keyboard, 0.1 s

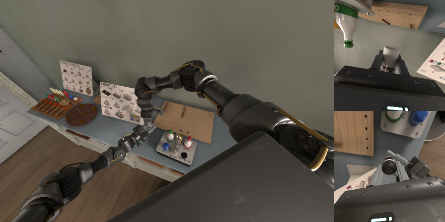R -111 624 426, 0 100 0, 3 0 -100, 36. L -103 670 434, 67 14 73, -73 0 68, 34. Base. Camera 813, 0 76 65, 100 0 0

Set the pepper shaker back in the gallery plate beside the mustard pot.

R> x36 L> x34
